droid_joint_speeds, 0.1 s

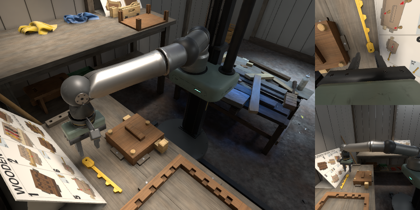R joints 150 -73 112 49 64 84 82, 742 97 75, 4 0 -100, 99 -11 4, 43. Torso joints 483. Base. Camera 911 508 622, -58 -49 -66, -68 73 6

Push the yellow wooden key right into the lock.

[0.29, -0.24, 0.08, -0.60, 0.00, 0.17, -0.13, 0.61, 0.000, 0.000, 0.000, 0.00]
